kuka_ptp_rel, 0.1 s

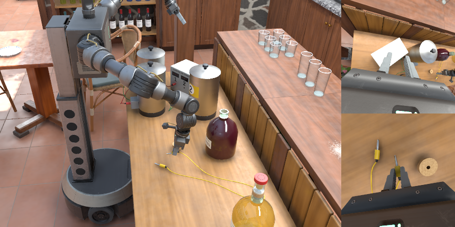R joints 88 51 -125 73 -65 20 118, 465 -503 58, -23 10 -97, 11 99 7, 14. L joints 126 43 -99 117 -69 0 -14, 569 216 460, 57 -24 -79, -10 -97 22, 34. Torso joints 762. Base. Camera 353 -1828 1180, 6 83 -56, 100 -7 0

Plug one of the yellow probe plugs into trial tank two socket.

R: PTP_REL {A1 1.22, A2 0.74, A3 0.33, A4 3.10, A5 0.43, A6 -2.45, A7 -1.12}
R: GRIP(0.5)
L: PTP_REL {A1 -0.03, A2 -0.02, A3 -0.02, A4 -0.07, A5 0.02, A6 -0.01, A7 -0.05}
